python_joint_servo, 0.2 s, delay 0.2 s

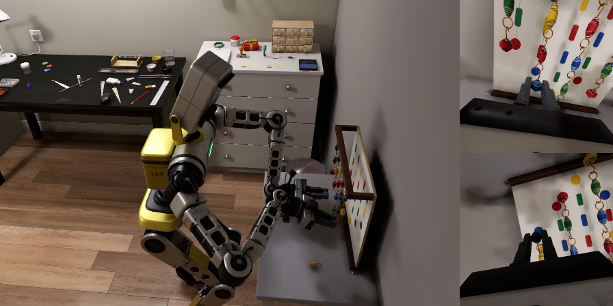R joints 60 46 -72 121 8 -76 76, 546 -161 183, 91 0 -41, 0 100 0, 21. L joints 82 14 -127 100 -15 -93 -54, 547 48 118, 100 -1 0, -1 -100 0, 21. Torso joints 310. Base. Camera 333 -1134 1205, -10 79 -61, 99 11 -3
right.servo_j([1.053, 0.810, -1.253, 2.120, 0.136, -1.318, 1.319])
right.gripper.move(0.021)
left.servo_j([1.433, 0.248, -2.212, 1.752, -0.265, -1.629, -0.944])
left.gripper.move(0.021)
torso.move(0.310)
base.move(0.000, 0.000, 0.000)

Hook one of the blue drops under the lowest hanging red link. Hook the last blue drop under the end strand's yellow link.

right.servo_j([1.064, 0.795, -1.246, 2.077, 0.149, -1.294, 1.302])
right.gripper.move(0.016)
left.servo_j([1.433, 0.248, -2.203, 1.714, -0.260, -1.588, -0.935])
left.gripper.move(0.016)
